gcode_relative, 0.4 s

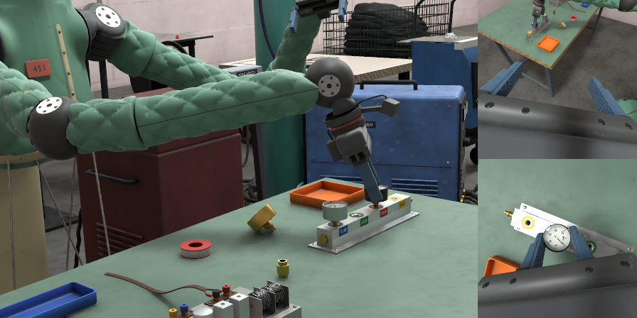R 1112 -124 915, 34 16 -93, 44 -90 1, 41. L 730 346 1167, 36 -79 -49, -93 -29 -21, 110. Camera 1708 -1352 1316, -57 79 -24, 82 58 -4

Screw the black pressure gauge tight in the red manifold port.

T1 G91 G1 X0.6 Y1.0 Z-0.1 A0.3 B0.0 C-32.2 S30.8
T2 G91 G1 X0.1 Y0.5 Z-0.2
